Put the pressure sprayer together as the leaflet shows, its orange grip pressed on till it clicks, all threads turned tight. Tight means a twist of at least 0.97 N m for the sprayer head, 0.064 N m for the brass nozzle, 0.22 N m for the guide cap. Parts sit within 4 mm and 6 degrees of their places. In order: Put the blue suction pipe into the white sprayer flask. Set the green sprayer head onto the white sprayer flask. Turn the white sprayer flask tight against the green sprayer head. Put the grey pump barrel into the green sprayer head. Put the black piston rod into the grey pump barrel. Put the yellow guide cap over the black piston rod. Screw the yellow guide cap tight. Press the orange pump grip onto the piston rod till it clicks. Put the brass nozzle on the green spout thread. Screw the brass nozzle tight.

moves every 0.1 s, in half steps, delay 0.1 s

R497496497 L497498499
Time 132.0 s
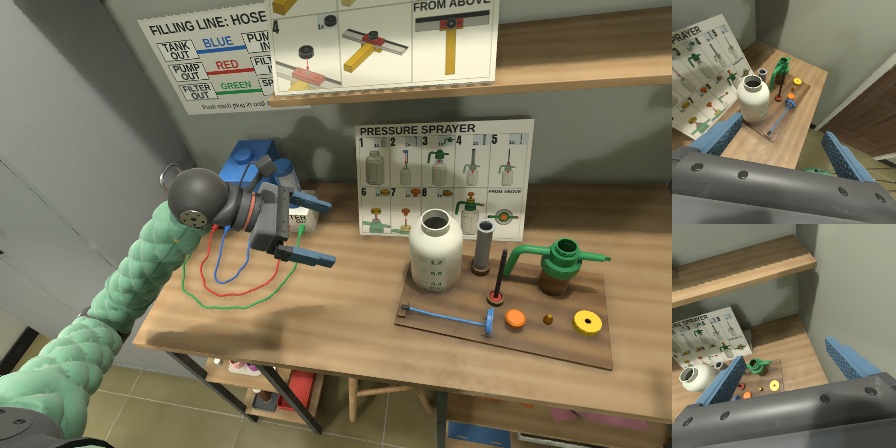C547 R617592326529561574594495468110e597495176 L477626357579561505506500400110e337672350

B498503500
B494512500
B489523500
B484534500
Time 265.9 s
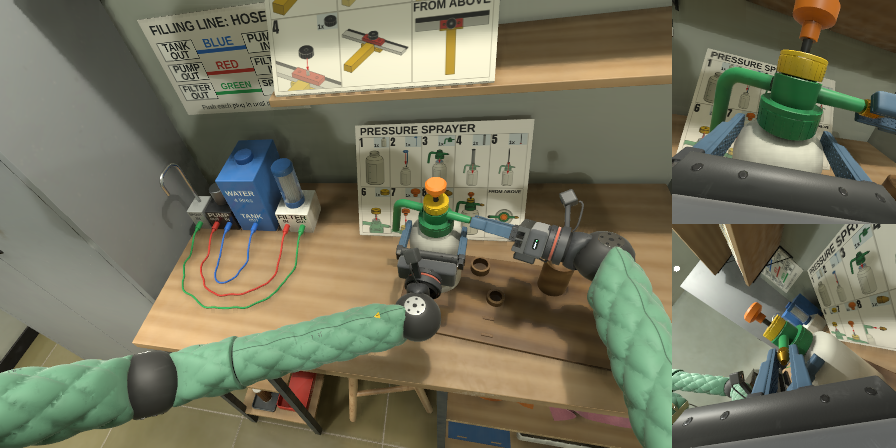C547 R542653376415500553541564565016e557628226 L526667388533499594594500467104e383662312

hold
R496498500501500497511
hold
R497498497500500500500
hold
R497496499505500496500e487514516
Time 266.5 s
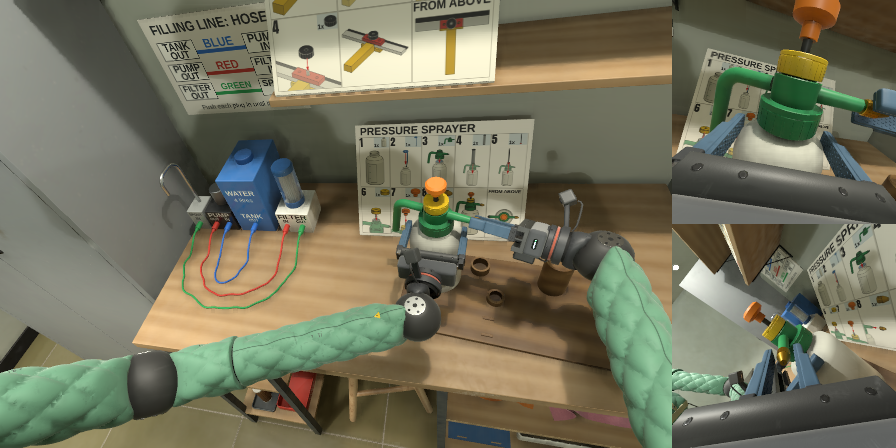C547 R541654376415500553541564565027e557628226 L526667388533499594594500467104e383662312

R496494500536500477500e463544521
R496496500571500456500
R497498497591500441500
R497494499597500439500
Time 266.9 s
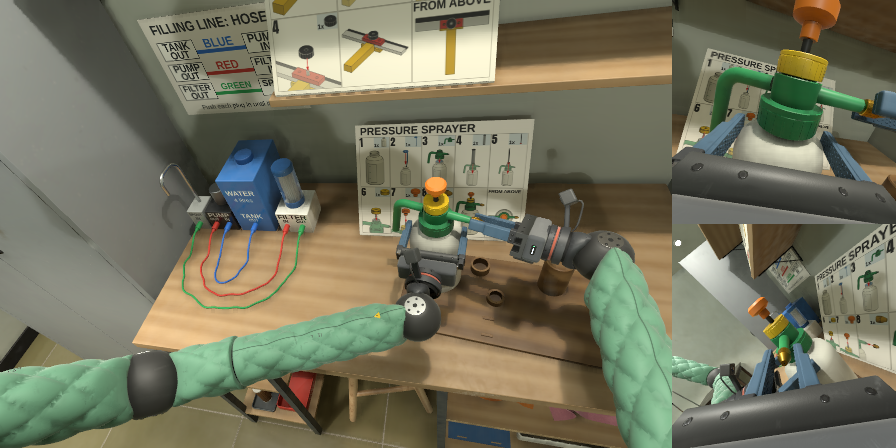C547 R541654376415500553549539578027e552635226 L526667388533499594594500467104e383661312

R497496497599500439500
R497496499597500439500
R497498499595500440500
R496496500597500439500e465530531
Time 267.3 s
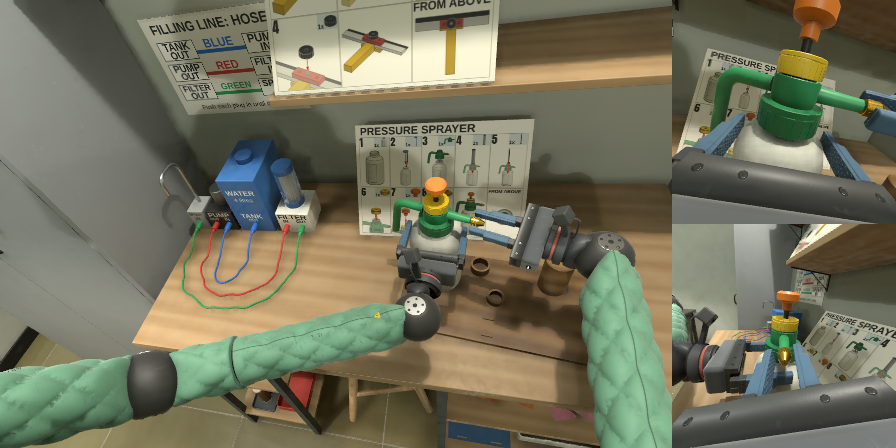C547 R542653376415500553548458577027e544644228 L526667388533499594594500467104e383661312

R496496500595500440500
R497496499595500440500
R497498499599500439500
R497498499595500440500e469520531
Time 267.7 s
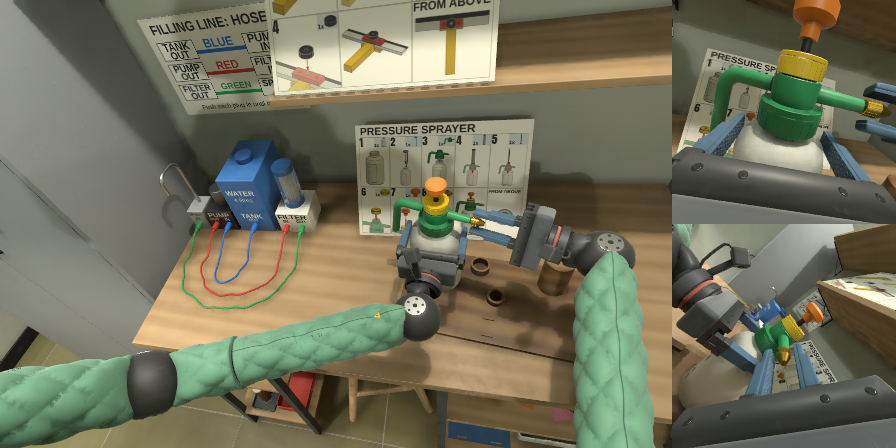C547 R541653376415500553516405526027e536650231 L526667388533499594594500467104e383661312

R495498498594500438500
R497496499596500437500
R497496499599500439500
R497496499597500439500e474514533
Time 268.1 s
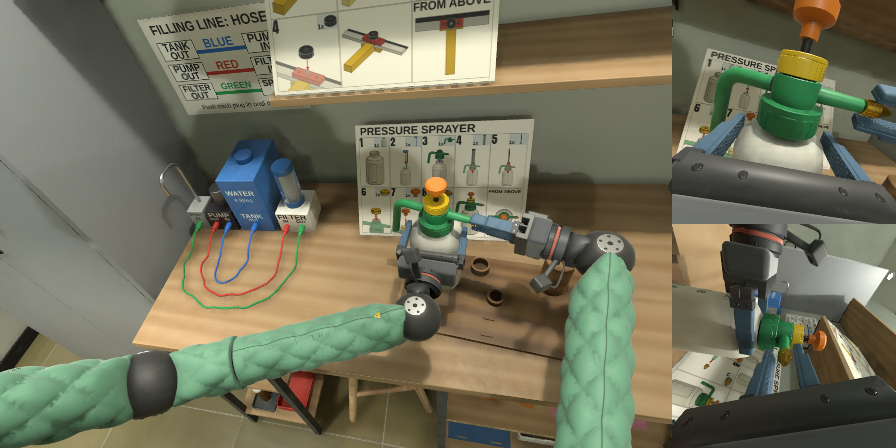C547 R542654376415501552474413458027e529656235 L526667388533499594594500467104e383661312

R496496500597500439500
R497494499598500437500
R496496500597500439500
R497496499597500439500e481506529
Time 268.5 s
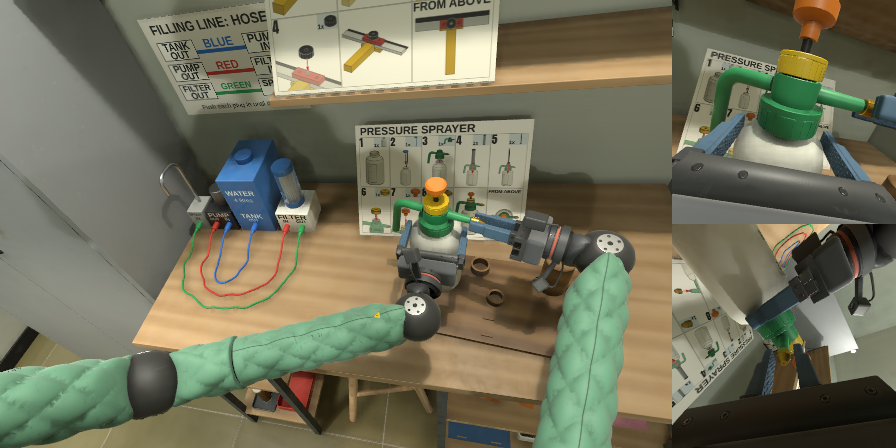C547 R541654376415501552449477417027e523660239 L526667388533499594594500467104e383661312

R497496499597500439500
R497496499595500440500
R497496499578500451500e498498516
R497498499557500463500
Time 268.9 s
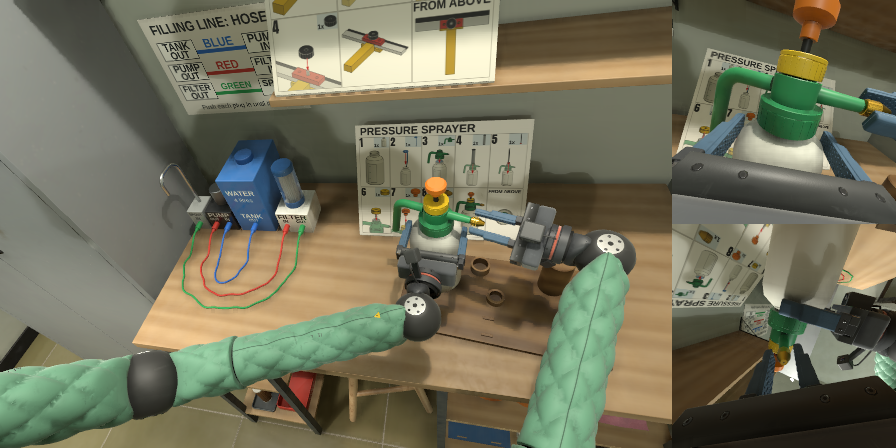C547 R542654376415501552457556429027e518662242 L526667388533499594594500467104e383661312

R499496496533500479500
hold
R497496499
R497496499500502500473
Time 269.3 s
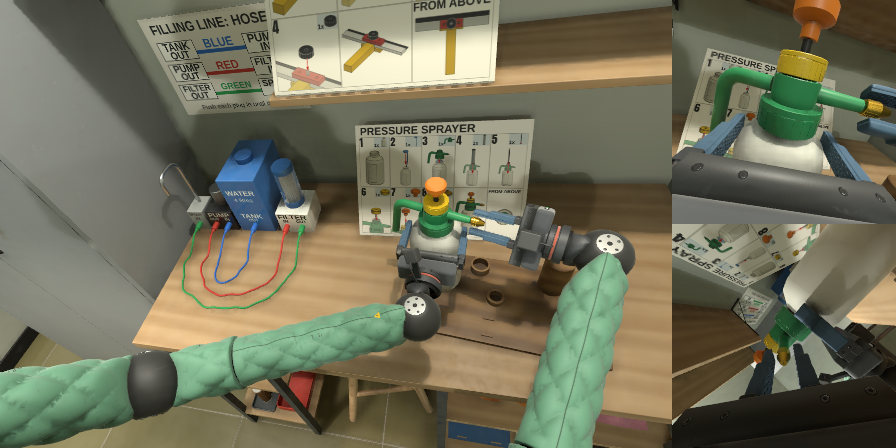C547 R541654376415501552469579448027e517662242 L526667388533499594594500467104e383661312

hold
hold
hold
R497496499494500502500
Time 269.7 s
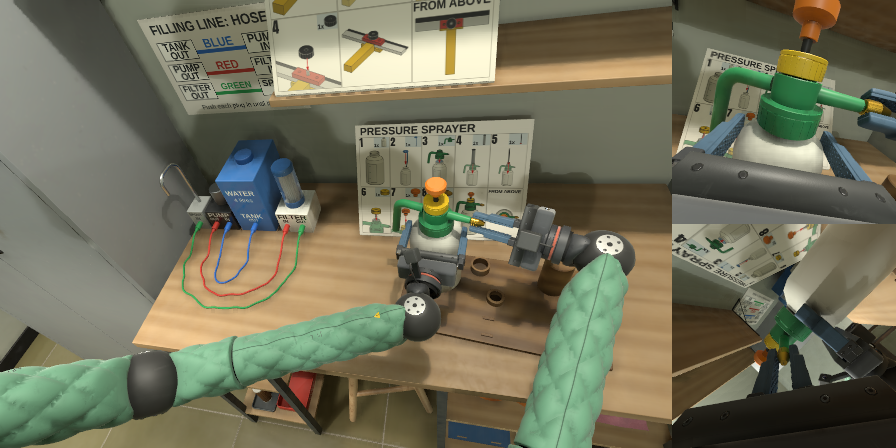C547 R541654376415501553468579448016e517663242 L526667388534499594594500466104e383661312

R497496499466500522500
R497498499429500544500e526482501
R497498499408500557500
R497498497405500560500
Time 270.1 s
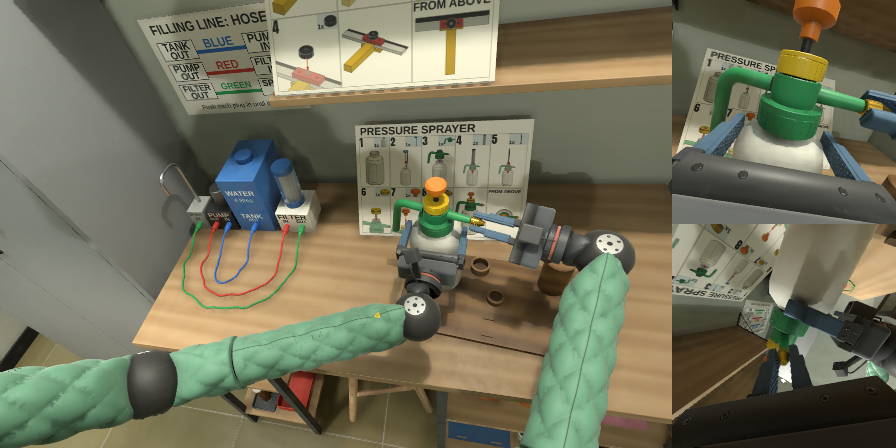C547 R541654376415501553455550426016e519661241 L526667388534499594594500467104e383661312

R497498499403500561500
R497498499403498561500e533476498
R497498499405498560500
R497498497405500560500
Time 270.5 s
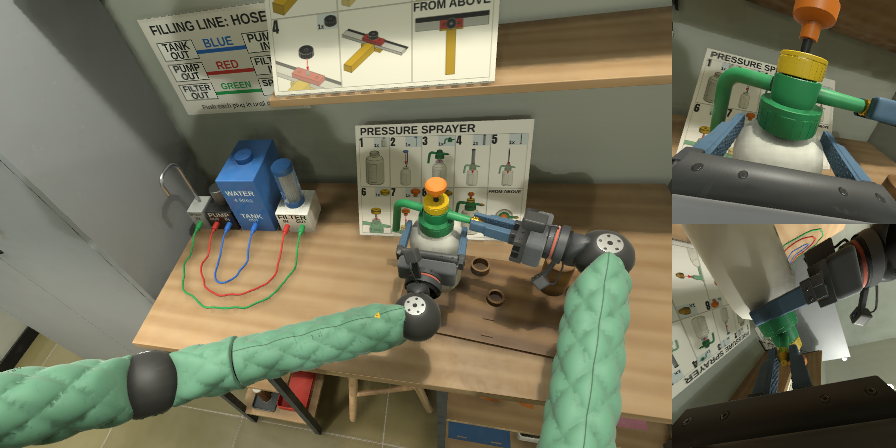C547 R541654376415500552450470419016e525658237 L526667388533499594594500467104e383661312

R497498497403500561500
R497496497403498561500e535472497
R497496499403498561500
R497496497401498561500
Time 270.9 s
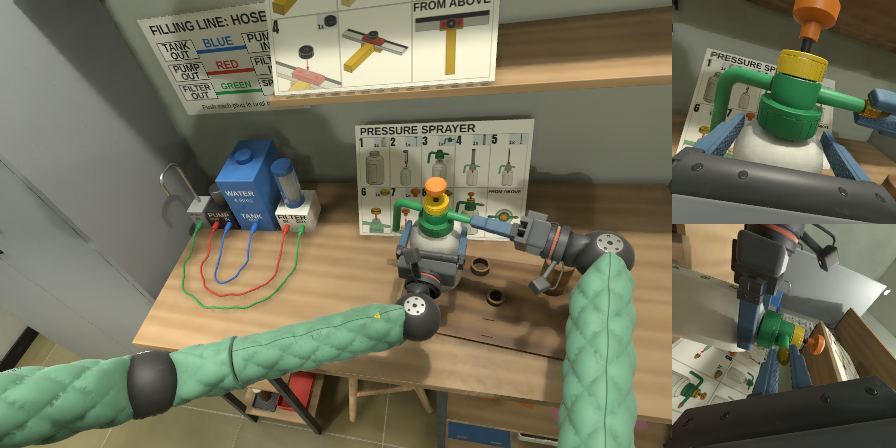C547 R541654376415500552477410463016e531654234 L526667388534499594594500466104e383661312

R497496497401500561500
R497496497405500560500e536468499
R497496499405500560500
R497496499401500561500
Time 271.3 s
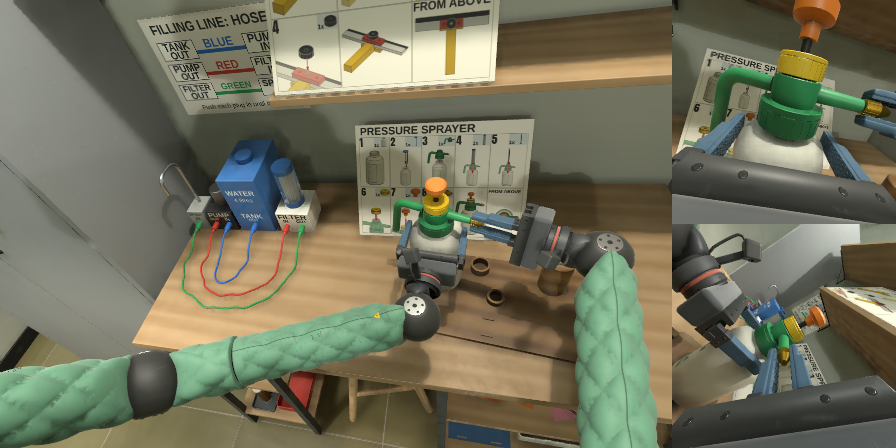C547 R541654376415500553520407531016e538649230 L526667388534499594594500466104e383661312

R497496497403500561500
R497496499407500559500e533464507
R497496499405500560500
R497496499403500561500
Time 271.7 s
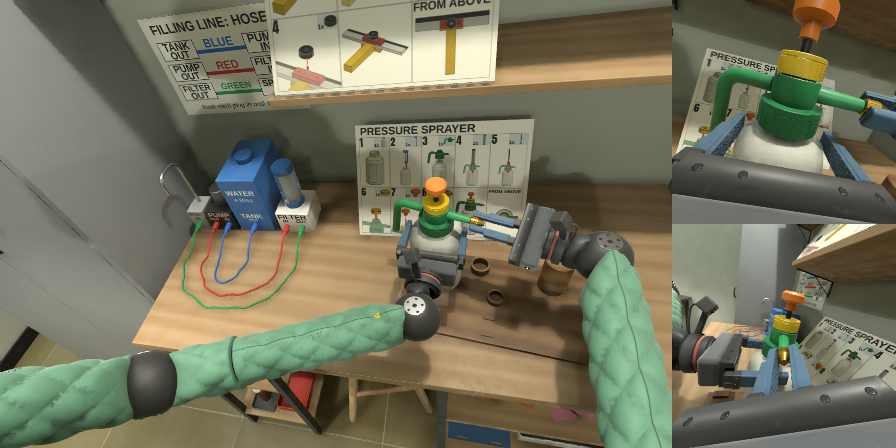C547 R541654376415500553549464579016e546642228 L526667388534499594594500466104e383661312

R497496499403500561500
R497496499405500560500
R497496499421500550500e512482515
R497496499443500535511e499498515
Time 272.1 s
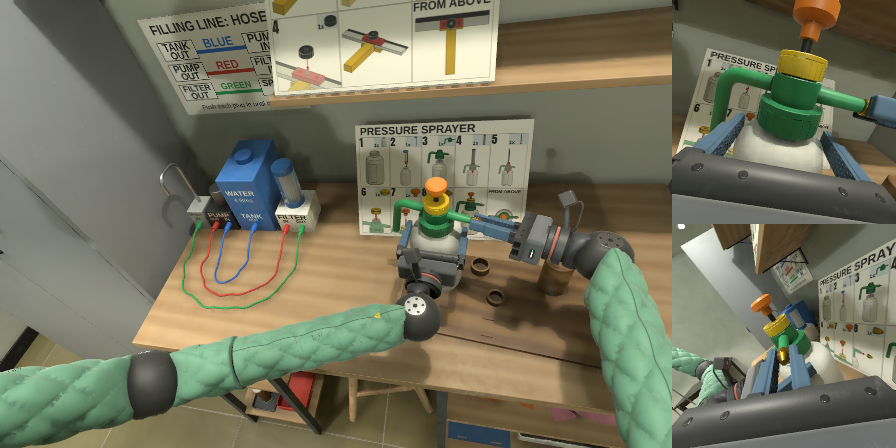C547 R541654376415500553548543577016e553634226 L526667388534499594594500466104e383661312

R497496499467500521500
hold
R497496499498500501500
R497496497505500496500
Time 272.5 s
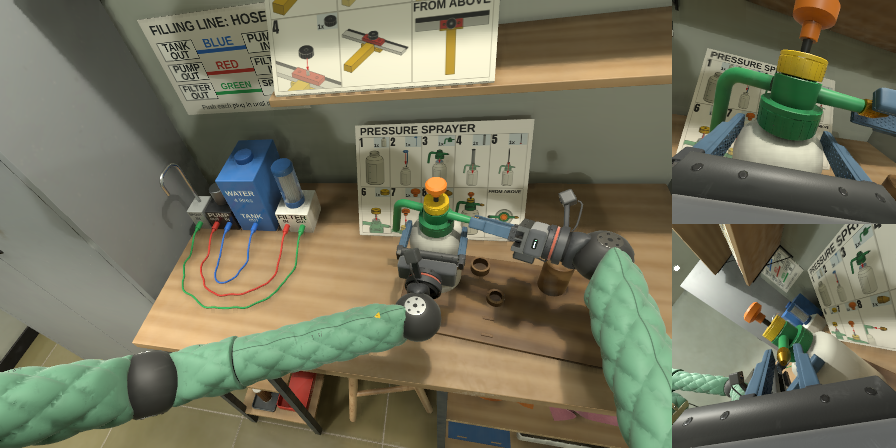C547 R541654376415500553541564565027e553633227 L526667388533499594594500467104e383661312

R497496497534500478500
R495496498571500456500
R496498500591500441500
R497498499598500437500e464538524
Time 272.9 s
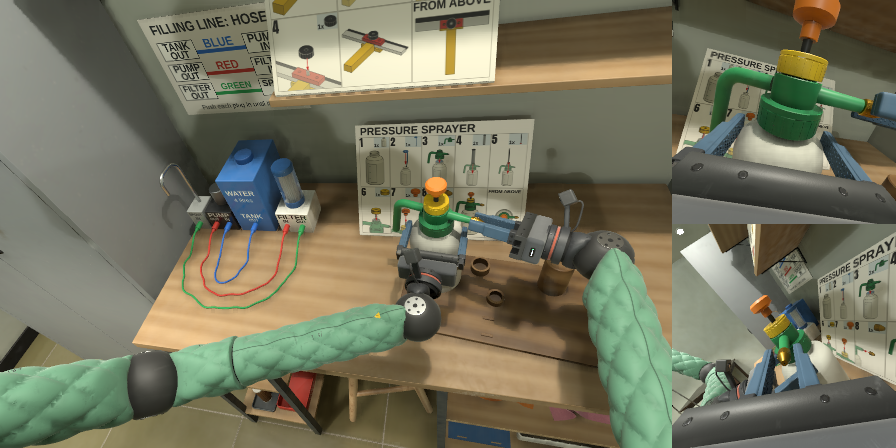C547 R541653376415500553551529581027e551636227 L526667388533499594594500467104e383661312

R497496499599500439500
R497496497599500439500
R495498498597500439500e462534530
R496496500597500439500
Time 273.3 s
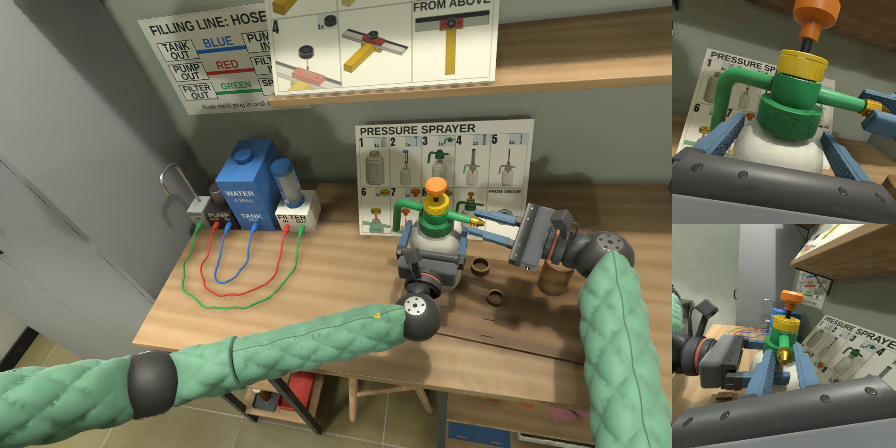C547 R541654376415500553545449573027e543644228 L526667388533499594594500467104e383661312

R497496499597500439500
R497498499597500439500
R497496499595500440500e470520533
R496496500595500440500
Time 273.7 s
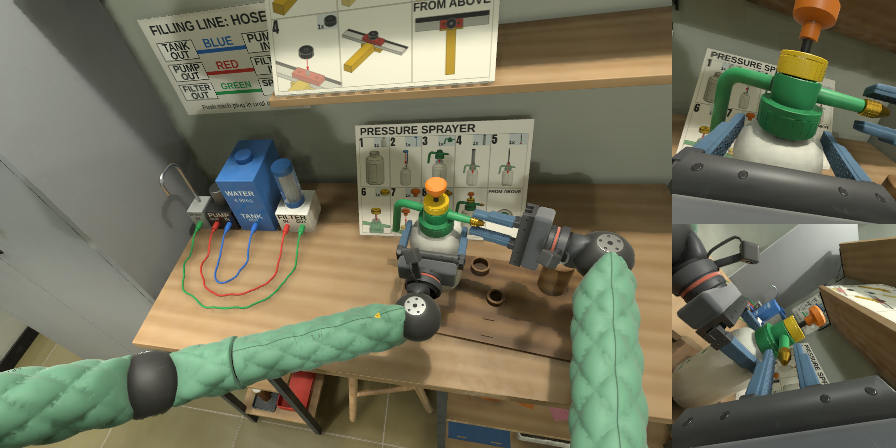C547 R541654376415500553512402518027e535651232 L526667388534499594594500466104e383661312

R497496499598500437500
R496498500597500439500
R497496499597500439500e474514532
R497496499595500440500
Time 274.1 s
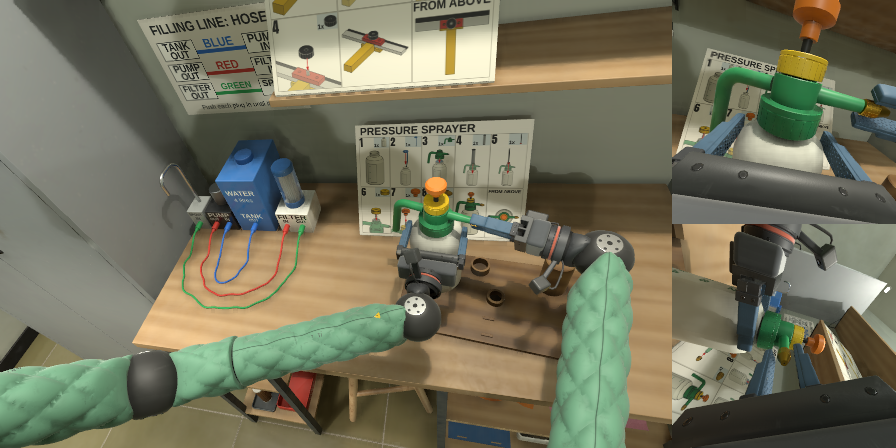C547 R541654376415500552470419450027e528656236 L526667388534499594594500466104e383661312

R497496499595500440500
R496496500595500440500
R496496500595500440500e479508529
R497496499598500437500
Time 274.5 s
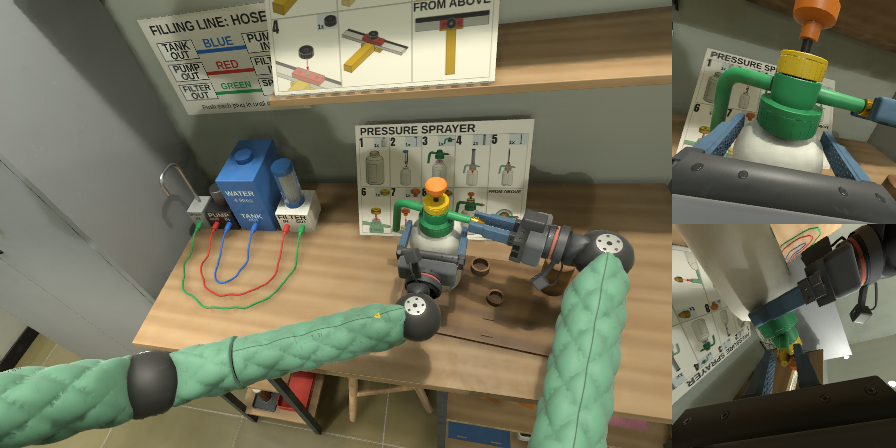C547 R541654376415500552448487415027e522660239 L526667388534499594594500466104e383661312

R497496499595500440500
R497496499593500441500
R497496499578502451500
R497496497560500462500
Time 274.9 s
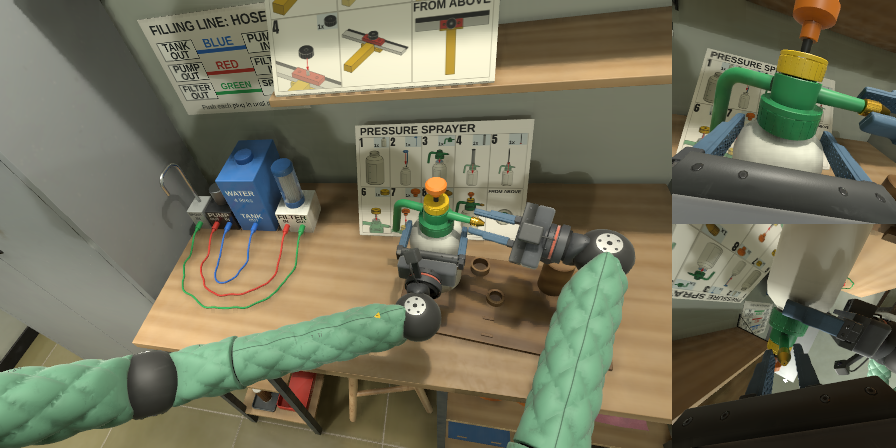C547 R541654376415501552460562433027e517662243 L526667388534499594594500466104e383661312

R497498497533500479500
R497496499
R497496499502500499500
hold
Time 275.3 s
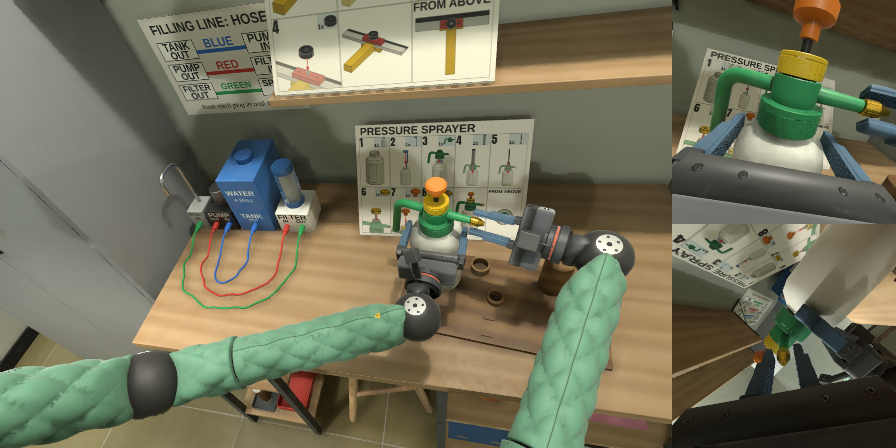C547 R541654376415501553469579448027e515663244 L526667388534499594594500466104e383661312

hold
R497496499500500500473
hold
hold
hold
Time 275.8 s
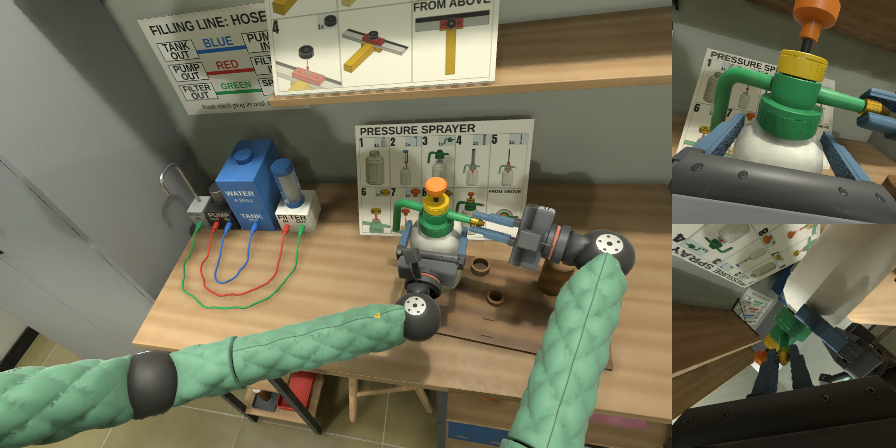C547 R541654376415501552469579448016e515663244 L526667388534499594594500466104e383661312

R497496499494500502500
R497496499466500522500e518488502
R497496499429500544500
R497496497408500557500
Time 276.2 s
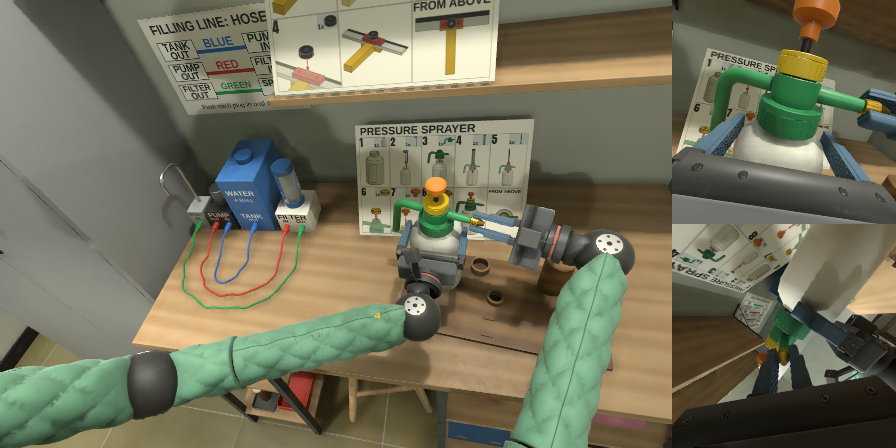C547 R541654376415501552461566436016e516663243 L526667388533499594594500467104e383661312

R497496497403500561500
R496496500405500560500
R497498499405500560500
R497496499405500560500e533478496
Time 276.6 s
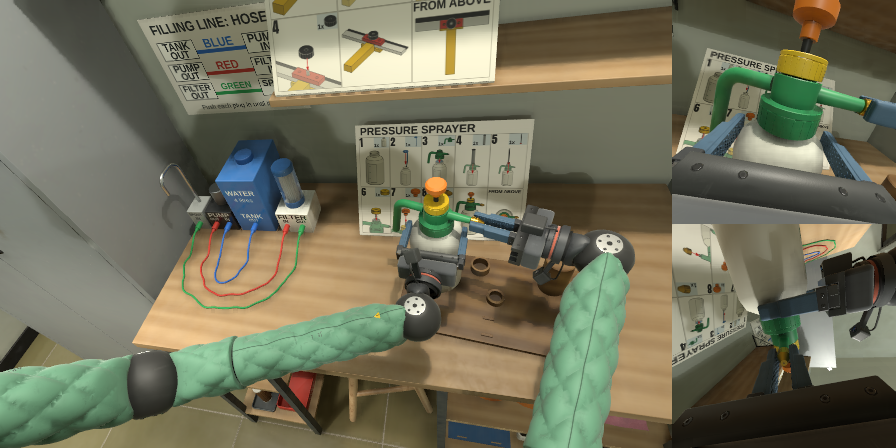C547 R541654376415501552448490415016e521661240 L526667388534499594594500466104e383661312

R497496497405500560500
R497496497403500561500
R496496500403498561500
R496496500405498560500e534474500
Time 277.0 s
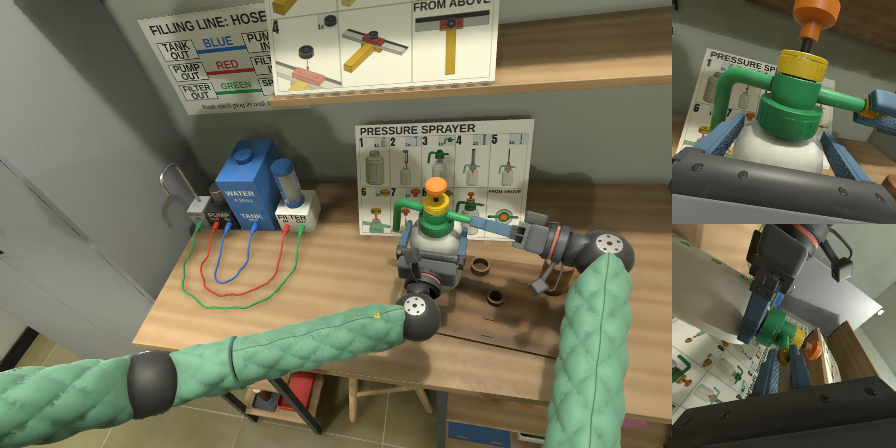C547 R541654376415500553468420449016e527657236 L526667388534499594594500466104e383661312

R497496497403500561500
R497496497403500561500
R497496497403500561500
R497496499401500561500e535468502
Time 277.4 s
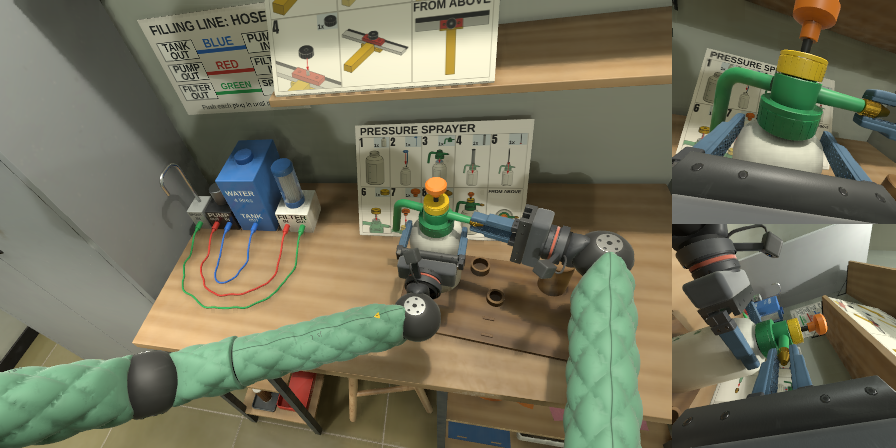C547 R541654376415500553509402515016e533653232 L526667388534499594594500466104e383662312

R497496499405500560500
R497496499403500561500
R497496499404500563500e536464503
R497496499405500560500
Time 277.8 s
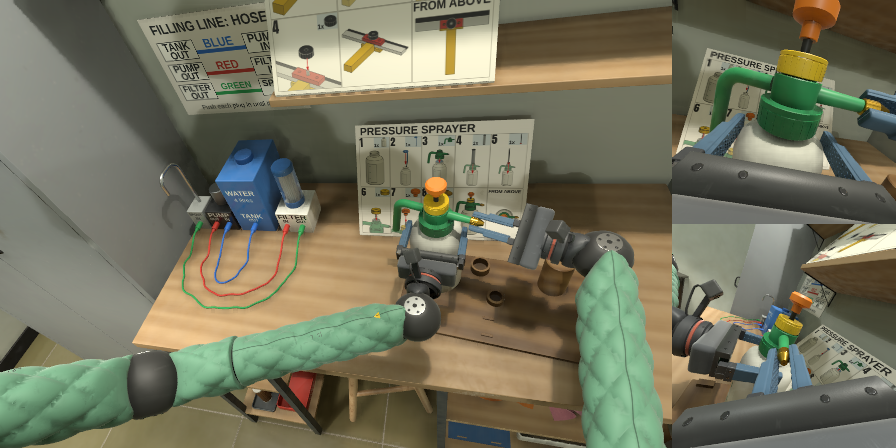C547 R541654376415500553545446572016e540647229 L526667388534499594594500466104e383661312

R497496499405500560500
R497496499403500561500
R497496499403500561500
R497496499405500560500e531462509
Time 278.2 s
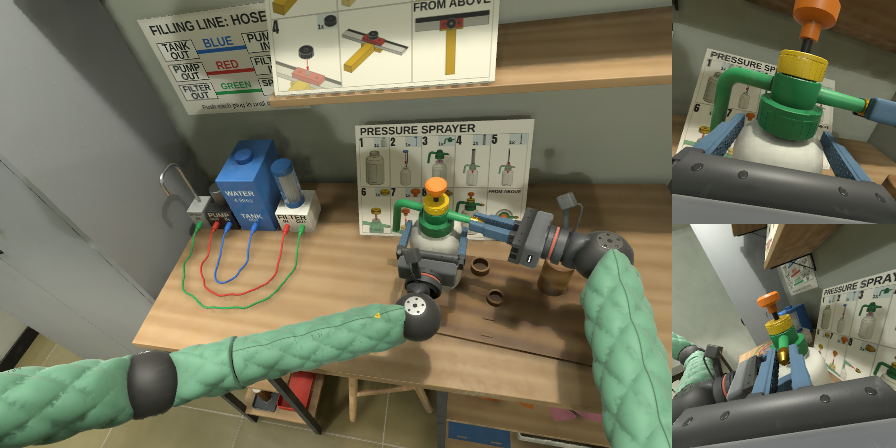C547 R541654376415500553551526582016e548639227 L526667388534499594594500466104e383661312

R497496499405500560500
R497496499403500561500
R497498499404500558500
R497498497421500550500
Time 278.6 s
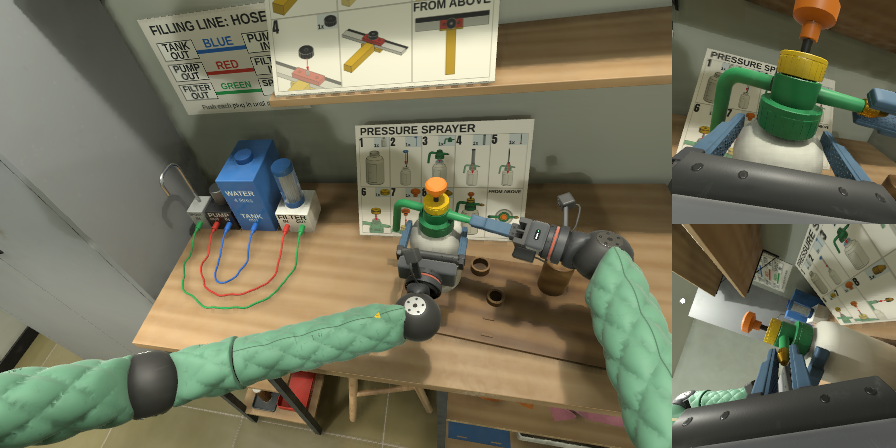C547 R541653376415500553525588540016e555631226 L526667388533499594594500467104e383661312

R497498499441500536500
R497496499466500522500
R497498499486500508500
hold
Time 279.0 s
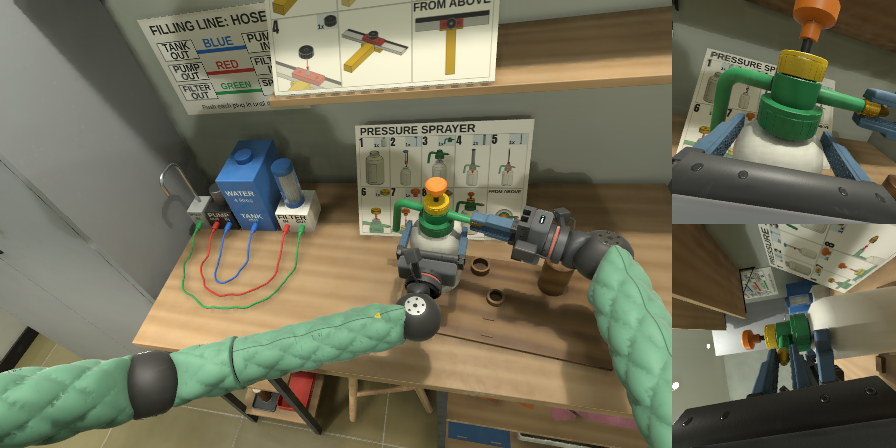C547 R541654376415500553504600506016e558626227 L526667388533499594594500467104e383661312

hold
R497498499500500500524 L495502498498500501510
hold
hold
L497494499
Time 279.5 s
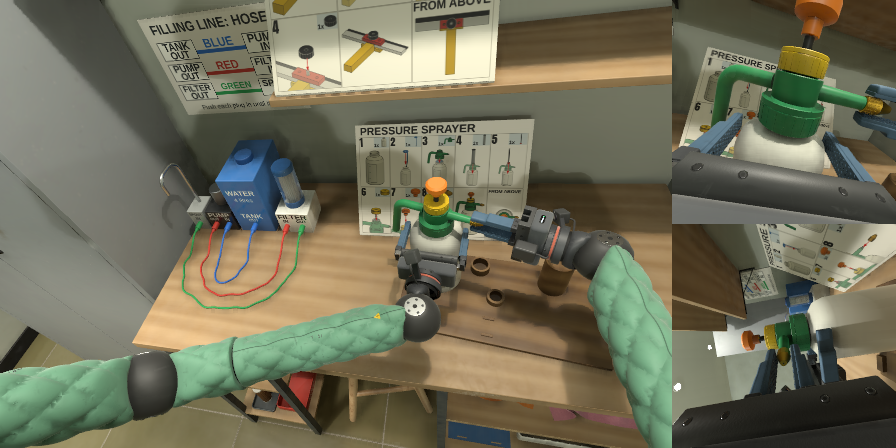C547 R541654376415500553503600505031e558626227 L526668388533500594594501467110e383662312

hold
hold
R505494492 L495492493
R524494480e505490507 L492482484
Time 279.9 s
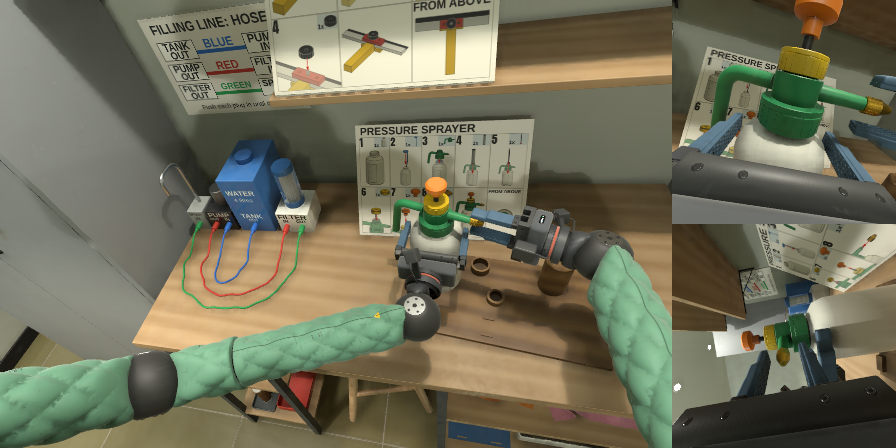C547 R541654377415500553504600505040e558626226 L526668388533500594594501467110e383662312

R547496467 L486478469
R564496456 L481480451e492508490
R564498454 L474486433
R556494461 L464486411
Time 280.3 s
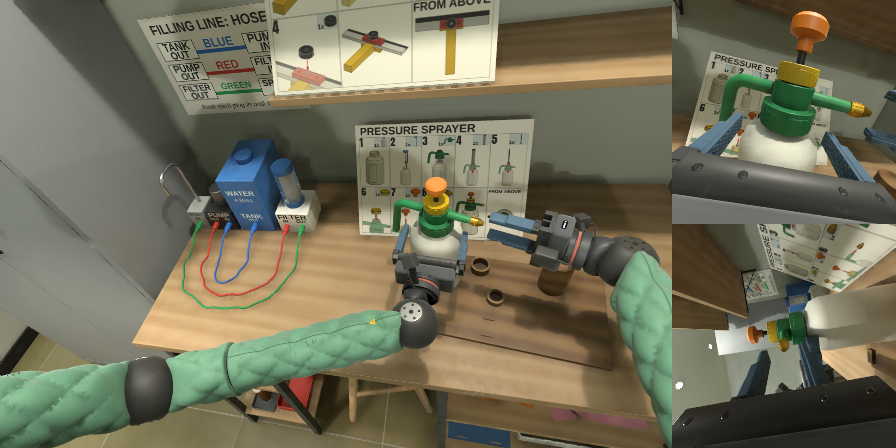C547 R550654371415500553504600505040e561623223 L524665382534500594594501466110e380664310

R537496473 L461490404
R514496486 L467490419
L477492447
L488496475
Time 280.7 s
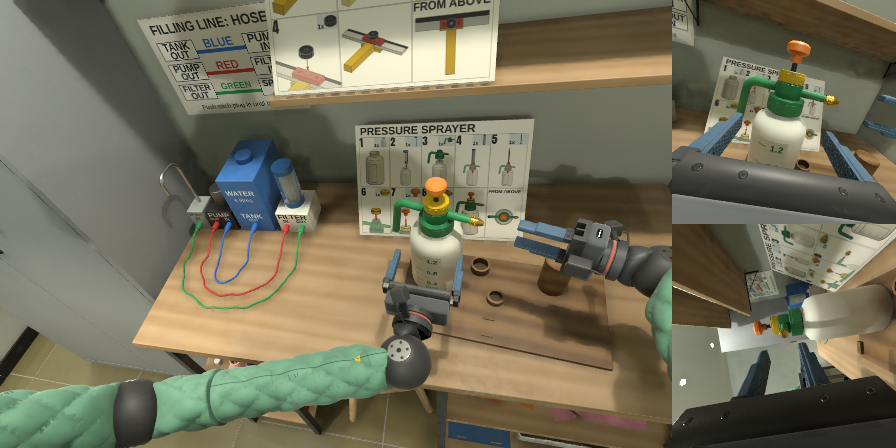C547 R559653365415500553504600505040e562621220 L518663364534501594594501466110e373670302

R498498501 L495498493
hold
hold
hold
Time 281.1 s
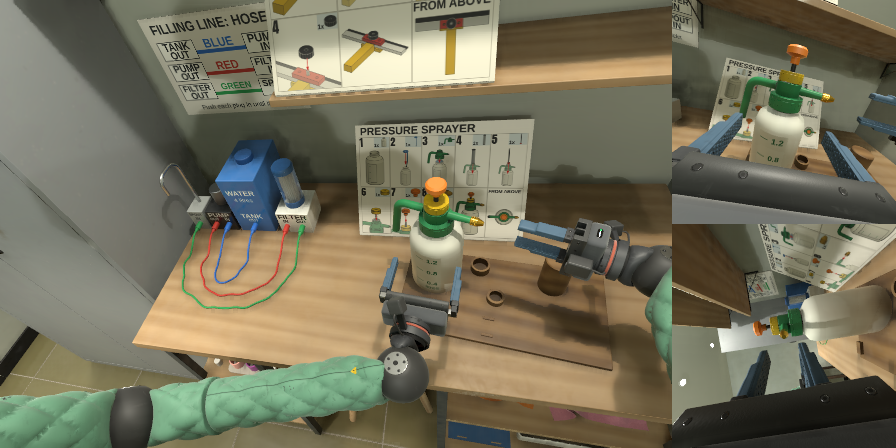C547 R559654365415500553504600505040e562621221 L516663361533500594594501467110e372671301

hold
hold
hold
hold
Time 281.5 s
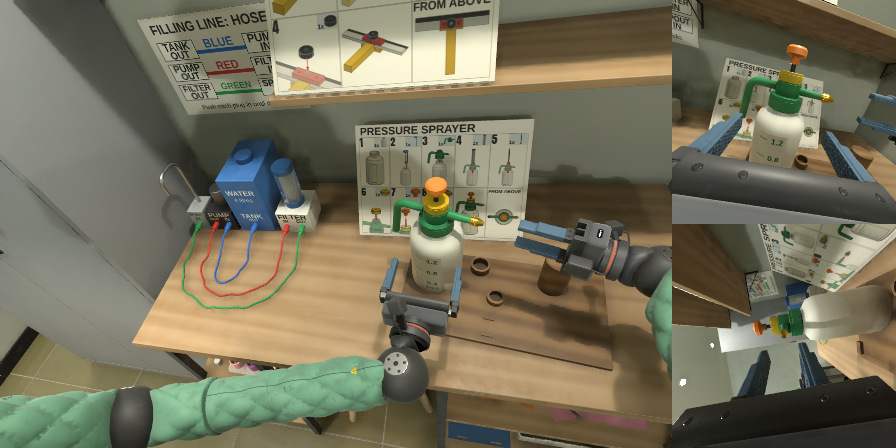C547 R559653365415500553504600505040e562621221 L516663361533500594594501467110e372671301

hold
hold
hold
hold
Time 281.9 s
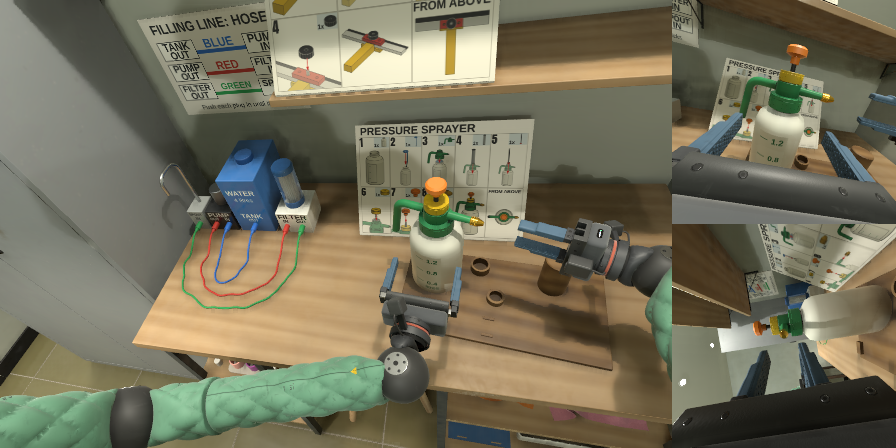C547 R559653365415500553504600505040e562621221 L516663361533500594594501467110e372671301

hold
L497496499
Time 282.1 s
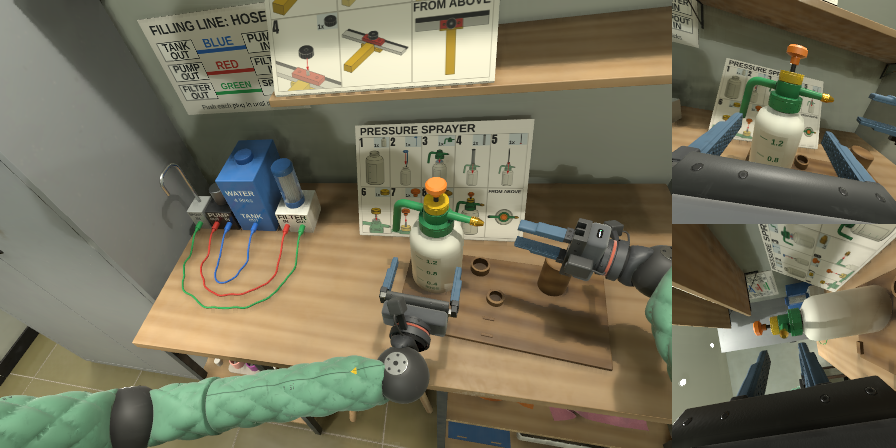C547 R559653365415500553504600505040e562621221 L516663361533500594594501467110e372671301

done
